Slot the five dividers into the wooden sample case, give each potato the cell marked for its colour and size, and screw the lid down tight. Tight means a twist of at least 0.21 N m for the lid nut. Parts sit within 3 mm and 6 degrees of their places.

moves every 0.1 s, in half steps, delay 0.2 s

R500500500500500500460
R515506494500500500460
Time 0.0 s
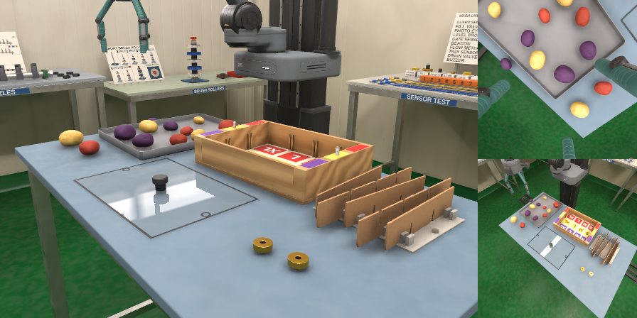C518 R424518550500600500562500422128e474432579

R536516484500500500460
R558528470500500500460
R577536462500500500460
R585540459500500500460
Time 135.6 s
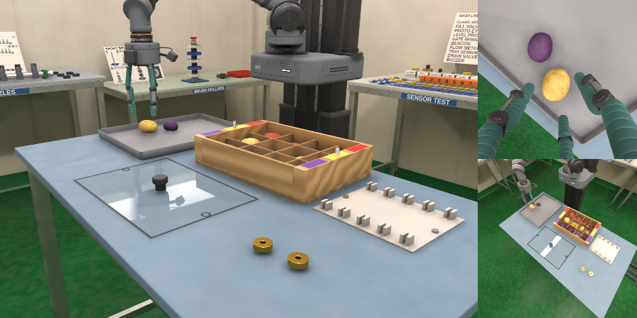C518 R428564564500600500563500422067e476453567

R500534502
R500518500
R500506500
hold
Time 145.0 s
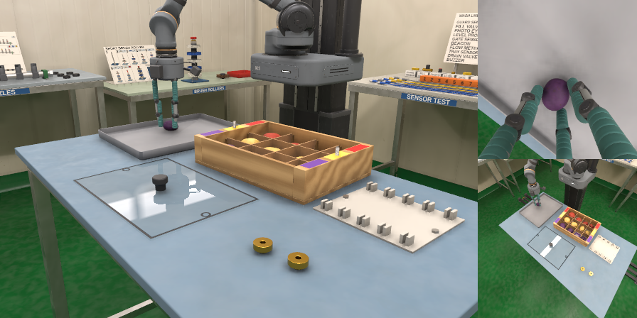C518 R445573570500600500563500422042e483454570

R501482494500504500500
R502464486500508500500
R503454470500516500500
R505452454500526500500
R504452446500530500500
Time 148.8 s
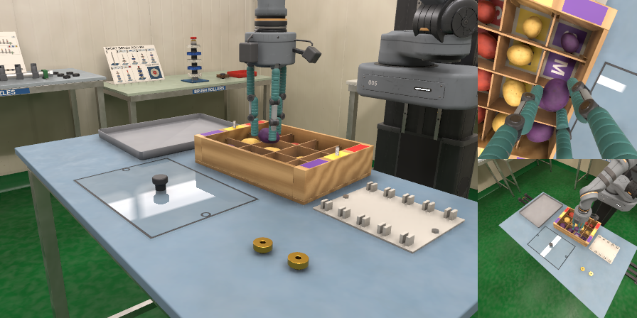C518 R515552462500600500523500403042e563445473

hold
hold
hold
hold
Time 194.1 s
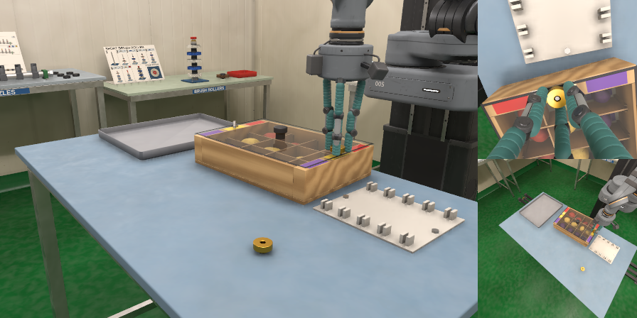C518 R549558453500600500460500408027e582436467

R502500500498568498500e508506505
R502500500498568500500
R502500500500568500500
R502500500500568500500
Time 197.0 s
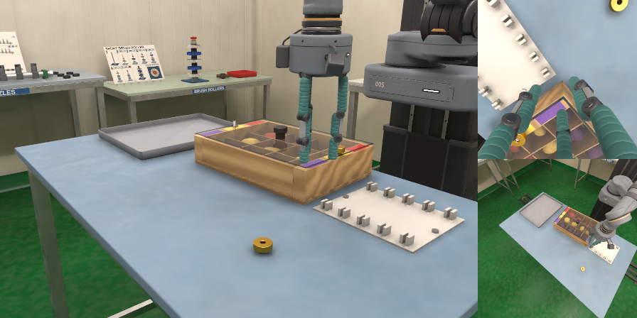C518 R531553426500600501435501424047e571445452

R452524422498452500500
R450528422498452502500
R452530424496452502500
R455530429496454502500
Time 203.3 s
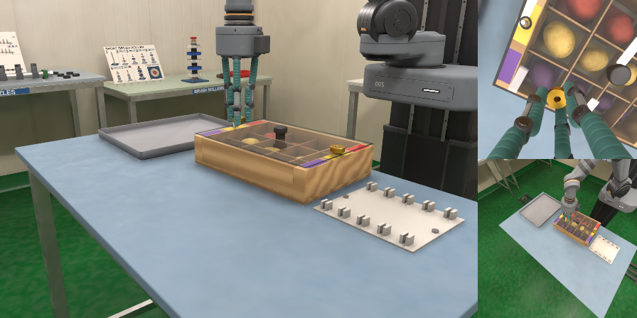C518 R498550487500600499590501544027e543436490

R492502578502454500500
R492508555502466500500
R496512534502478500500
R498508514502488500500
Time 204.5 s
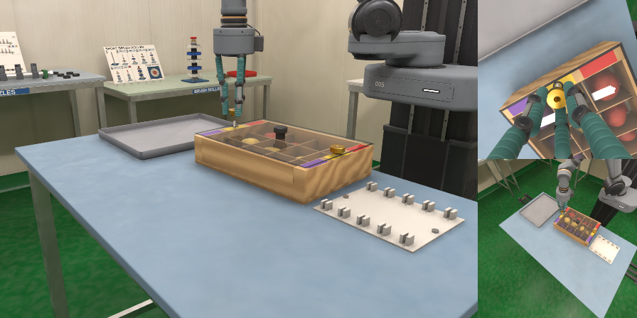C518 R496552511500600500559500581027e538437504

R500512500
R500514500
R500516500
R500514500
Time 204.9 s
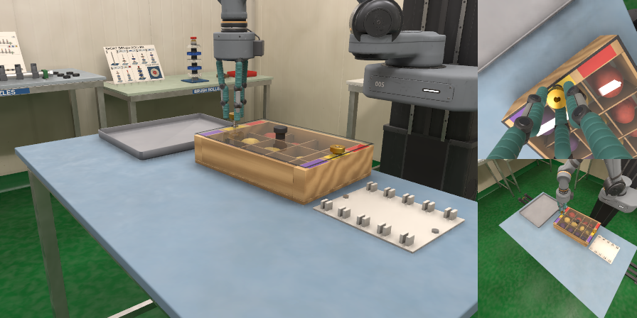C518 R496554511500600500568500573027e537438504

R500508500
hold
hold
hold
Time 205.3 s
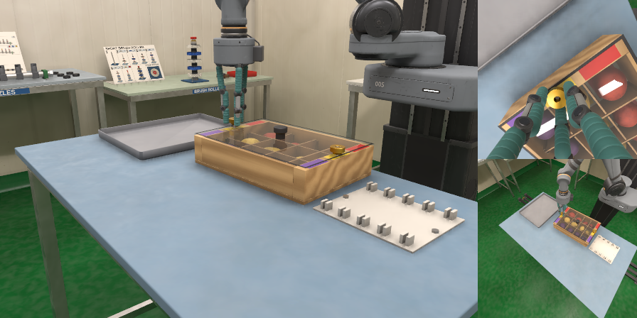C518 R496557511500600500568500573027e535439504

R500500500500518500500
R500500500500538500500
R500500500500562500500
R500500500500584500500
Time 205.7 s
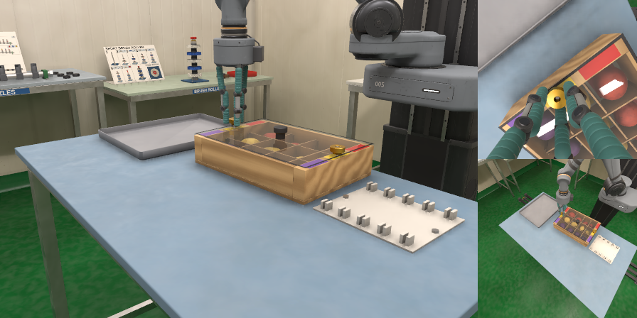C518 R496557511500600500572500570027e535439504

R500500500500604500500
R500500500500614500500
R500500500500618500500
R500500500500618500500
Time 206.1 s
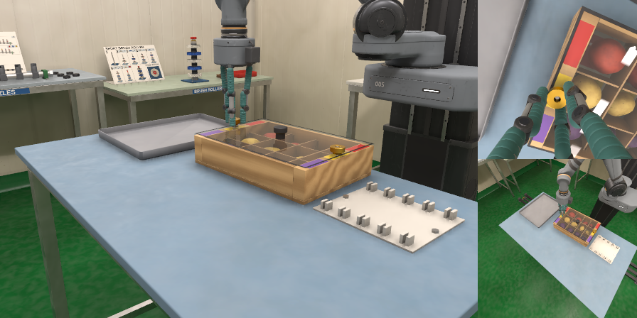C518 R496557511500600500599500517027e536440503

R500500500500620500500
R500500500500620500500
R500500500500620500500
R500500500498620500500
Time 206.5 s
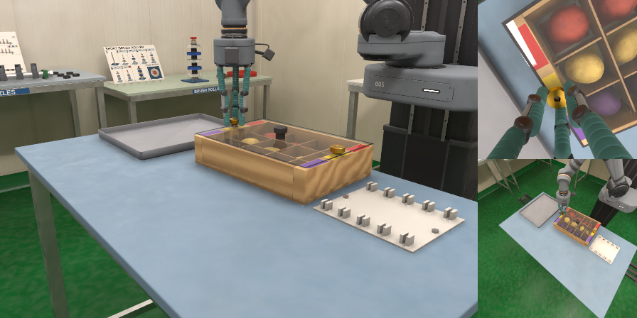C518 R496557511500600500576500435027e537441502

R500500500498620500500
R500500500500620500500
R500500500498620500500
R500500500498620500500e509512495
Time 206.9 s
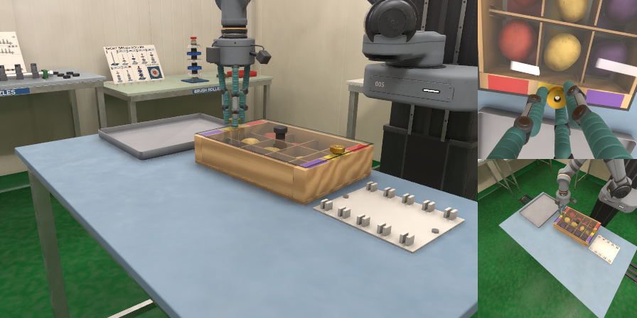C518 R496557511500600500496500400027e538442501

R500500500498620500500
R500500500500618500500
R500500500500620500500
R500500500498620500500
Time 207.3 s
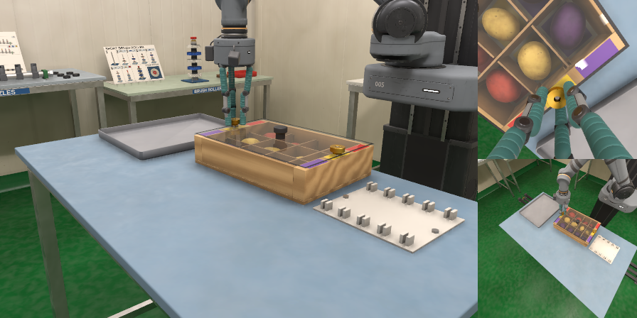C518 R496557511500600500420500440027e539444500

R500500500498620500500
R500500500498620500500
R500500500498620498500
R500500500498618498500
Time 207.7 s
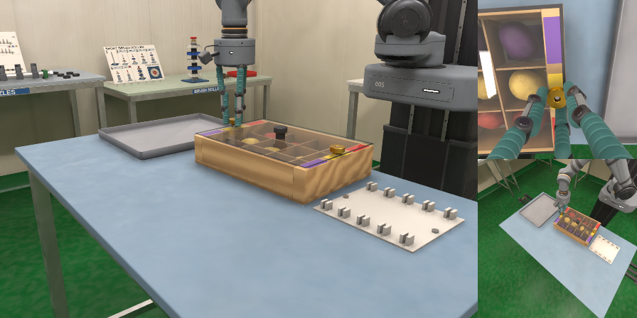C518 R496557511500600500403500525027e540445499

R500500500498610500500
R500500500500596500500
R500500500498574498500
R500500500498548500500
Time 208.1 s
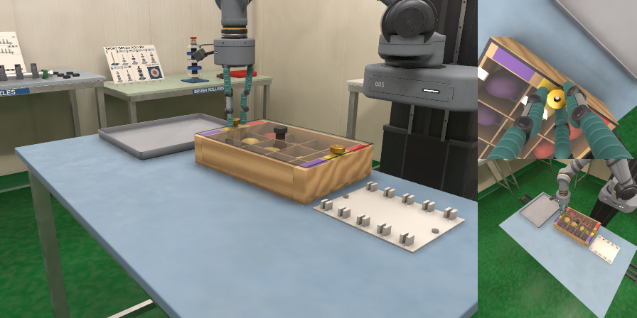C518 R496558511500600500456500590027e541446499

R500500500500524500500
R500500500500508500500
R500500500500502500500
hold
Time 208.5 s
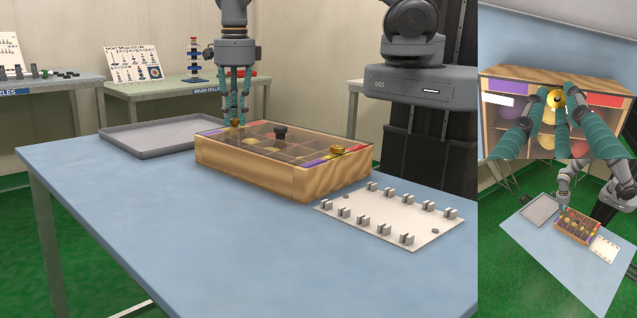C518 R496558511500600500494500600027e541447499

hold
R500500500500484500515
R500500500500464500509
R500500500500440500500
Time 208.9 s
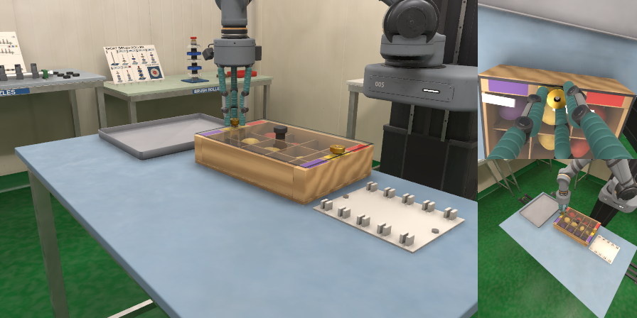C518 R496558511500600500495500600027e541447499

R500500500500418500500
R500500500500400500500
R500500500500388500500
R500500500500384500500
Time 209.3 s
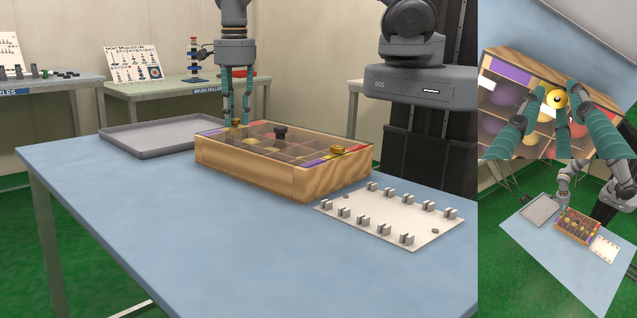C518 R496558511500600500455500589037e540446499

R500500500500384502500
R500500500500384502500e502498500
R500500502500384500500
R500500500500384500500
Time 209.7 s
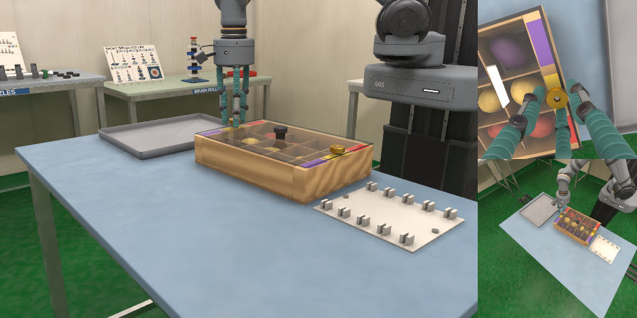C518 R496558511500600500403500525037e539445499

R500500500500384500500
R500500500500384500500
R500500500500384500500
R500500500500384500500
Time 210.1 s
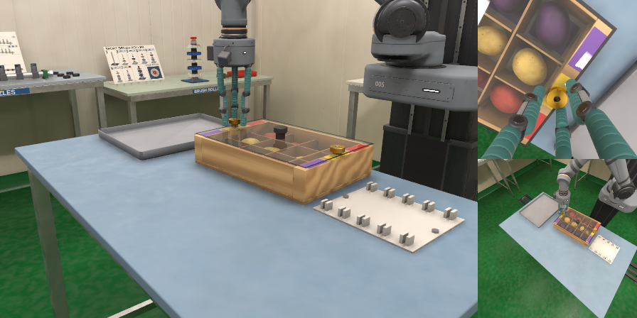C518 R496558511500600500418500442037e539444500

R500500500500384500500
R502500500500382500500
R500500500500384500500
R500500500500384500500
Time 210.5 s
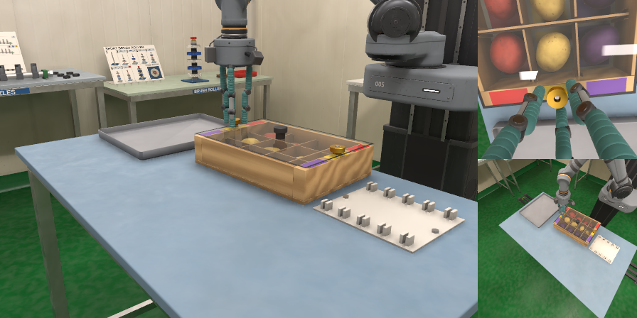C518 R496557511500600500491500400037e538443501

R500500500500384500500
R500500500500384500500
R500500500500384500500
R500500500500384500500
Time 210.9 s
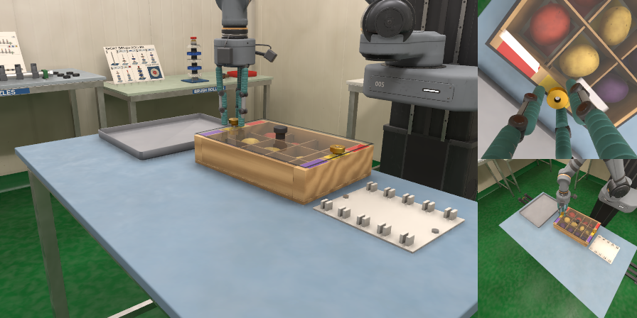C518 R496557511500600500571500429037e537441502

R500500500500386500500
R500500500500394500500e498500504
R500500500500406500500
R500500500500428500500
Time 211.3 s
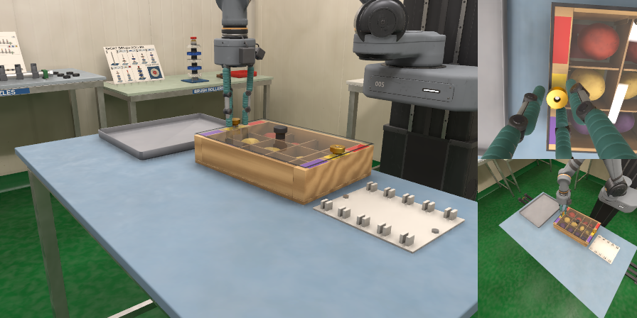C518 R496557511500600500600500508037e536440504

R500500500500456500463
R500500502500492500500
R500500500500528500500
R500500500500562500500
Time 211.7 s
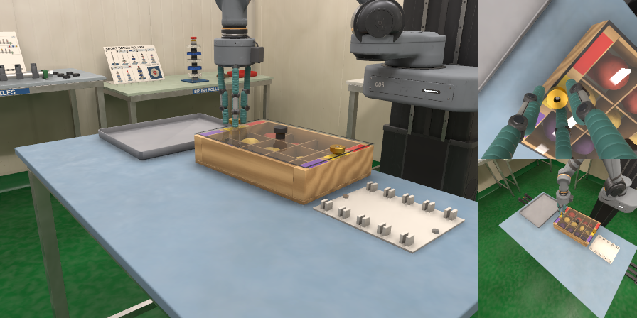C518 R496557511500600500581500558037e535439504

R500500500500586498500
R500500500500604498500
R500500500500616500500
R500500500500620500500
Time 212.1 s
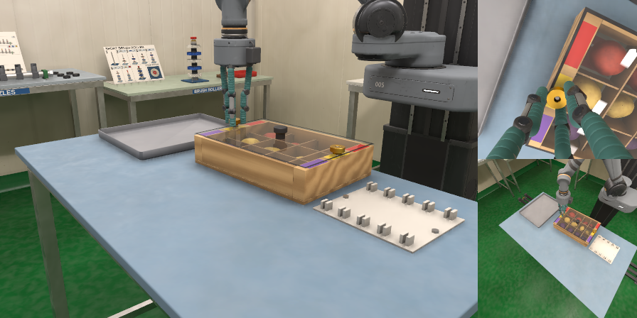C518 R496557511500600500598500522028e536440504

R500500500500620500500
R500500500500620500500
R500500500500620500500
R500500500500620500500
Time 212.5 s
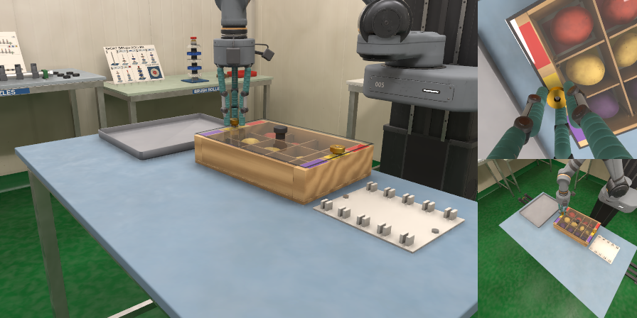C518 R496558511500600500579500439027e537441502

R500500500500620500500
R500500500500620500500
R500500500500620500500
R500500500500620500500
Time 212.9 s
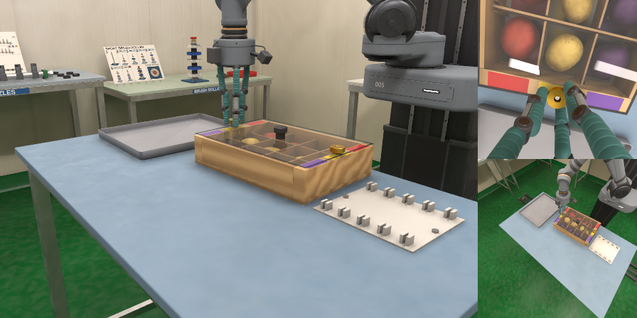C518 R496558511500600500502500400027e538442501

R500500500498620500500
R500500500498620500500e509512495
R500500500500620500500
R500500500500620500500
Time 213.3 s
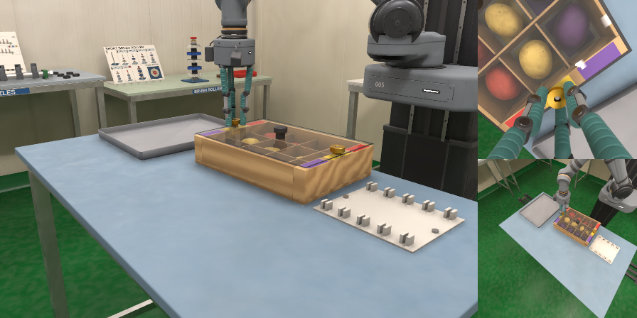C518 R496558511500600500423500436027e538444500

R500500500500622500500
R500500500500620500500
R500500500500620500500
R500500500500620500500
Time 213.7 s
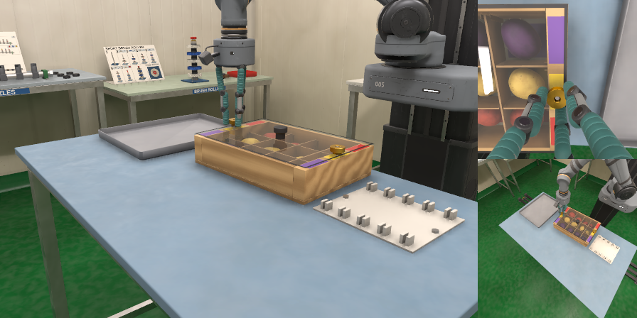C518 R496558511500600500402500520027e540446499

R500500500498618500500
R500500500500610500500
R500500500500598500500
R500500500498574500500
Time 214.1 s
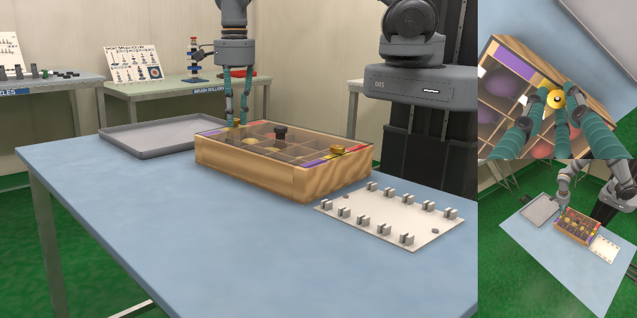C518 R496558511500600500454500589027e541447499

R500500500500548500500
R500500500500524500500
hold
R500500500500502500500
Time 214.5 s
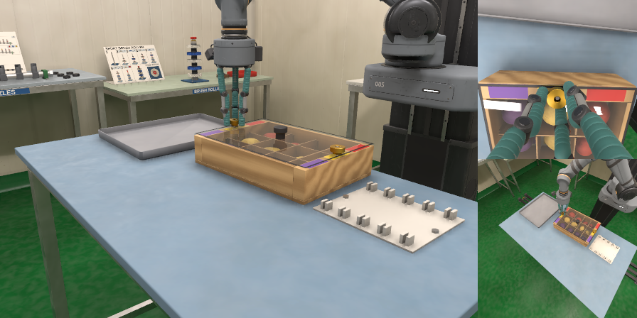C518 R496558511500600500509500600027e541447498

hold
hold
R500500500500484500515
R500500500500462500509
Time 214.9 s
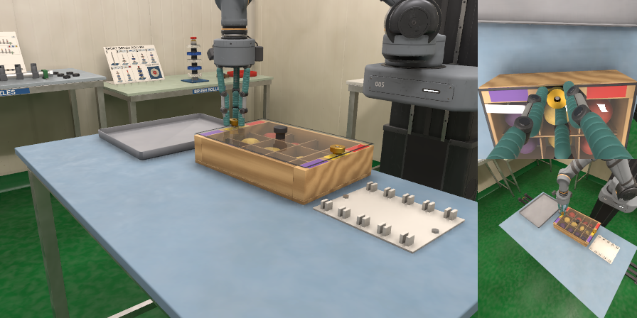C518 R496558511500600500513500599027e541448498

R500500500500436500500
R500500500500414500500
R500500500500396500500
R500500500500386500500
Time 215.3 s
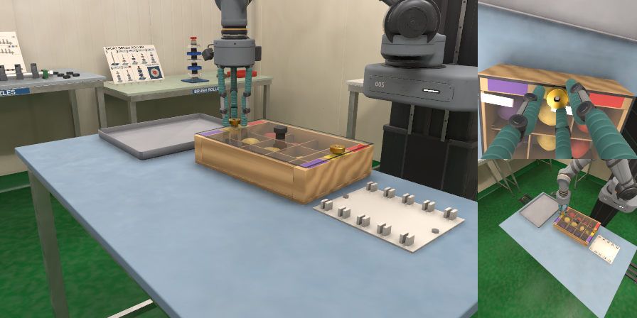C518 R496558511500600500486500599037e541447498

R500500500500382500500
R500500500500380500500
R500500500498378500500
R500500500500380500500
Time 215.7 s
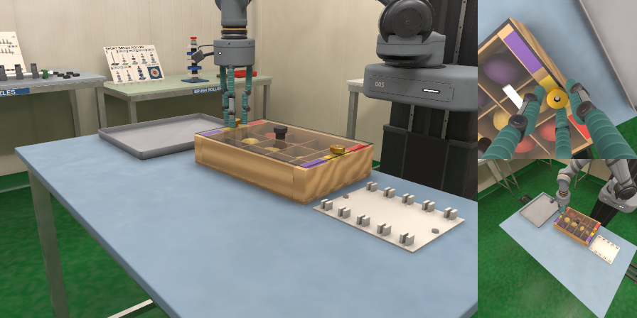C518 R496558511500600500418500557037e540446499

R500500502500380500500e498498502
R502500500500380500500
R500500500500380500500
R500500500500380500500
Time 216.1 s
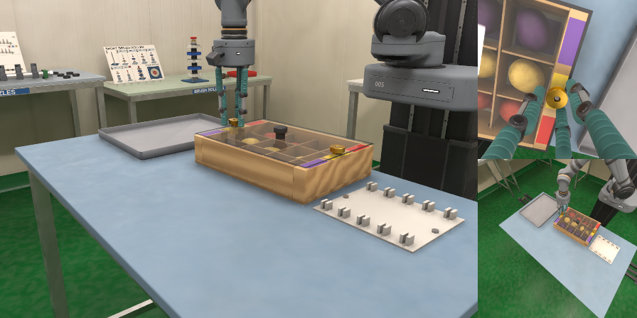C518 R496558511500600500404500471037e539445500

R500500500500380500500
R500500500500380500500
R500500500500380500500
R500500500500380500500
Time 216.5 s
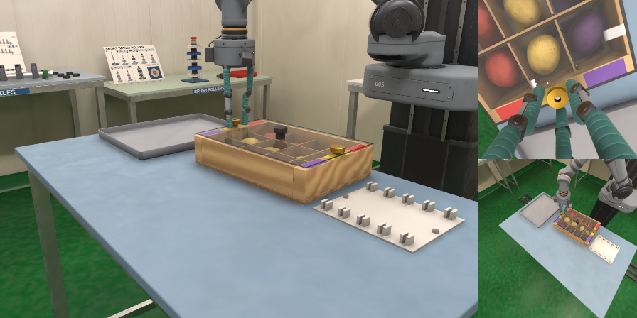C518 R496558511500600500463500407037e538443500

R500500500500380498500
R500500500500380500500
R500502500500380500500
R500500500500380500500
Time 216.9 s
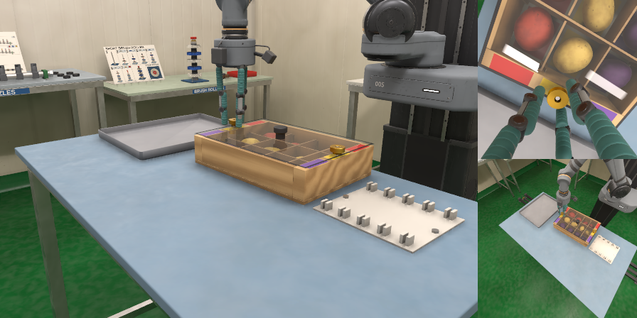C518 R496558511500600500549500413037e537442502

R500500500500380500500e498498504
R500500500500382500500
R500500500500390500500
R500500500500402500500
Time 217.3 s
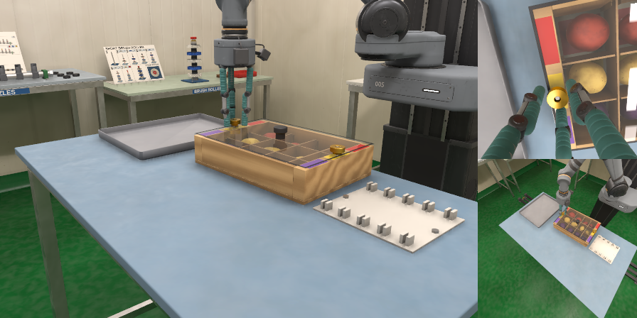C518 R496558511500600500599500484037e536440503

R500500502500426500500
R500500500500454500463
R500500500500492500500
R500500500500528500500
